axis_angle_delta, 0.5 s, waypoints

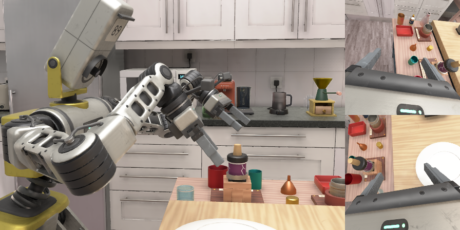R 457 -113 176, 60 16 -79, 26 -97 1, 110. L 480 277 180, 79 -10 -61, -12 -99 0, 110. Base. Camera 600 -1003 397, -26 96 -15, 97 26 -1

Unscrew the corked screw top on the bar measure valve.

right position: 1.9 10.0 2.5; rotation: 0.04 0.86 -0.51 24.7; gripper: 9.9
left position: 0.0 0.0 0.0
base: 0.0 0.0 0.0
